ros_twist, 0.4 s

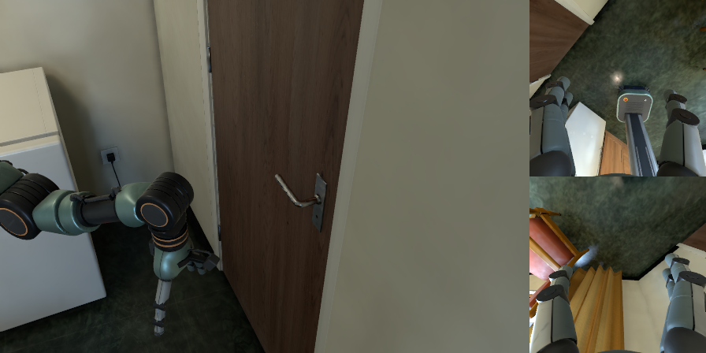R 657 -237 1009, 0 0 -100, 0 100 0, 126, tips 0 -75 146, 12 74 147, -12 74 147. L 657 238 1008, 0 0 -100, 0 -100 0, 126, tips 0 75 145, 12 -74 147, -12 -74 147. Camera 991 -252 1751, -26 74 -62, 94 34 2

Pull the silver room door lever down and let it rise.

right_twist: {linear: {x: 0.000, y: -0.001, z: -0.015}, angular: {x: 0.00, y: 0.00, z: 0.00}}
right_gripper: {position: 0.126}
right_thumb: {thumb_x: 0.000, thumb_y: 0.000, thumb_z: 0.000}
right_index: {index_x: 0.000, index_y: 0.000, index_z: 0.000}
right_middle: {middle_x: 0.000, middle_y: 0.000, middle_z: 0.000}
left_twist: {linear: {x: 0.001, y: 0.001, z: -0.015}, angular: {x: 0.00, y: 0.00, z: 0.00}}
left_gripper: {position: 0.126}
left_thumb: {thumb_x: 0.000, thumb_y: 0.000, thumb_z: 0.000}
left_index: {index_x: 0.000, index_y: 0.000, index_z: 0.000}
left_middle: {middle_x: 0.000, middle_y: 0.000, middle_z: 0.000}
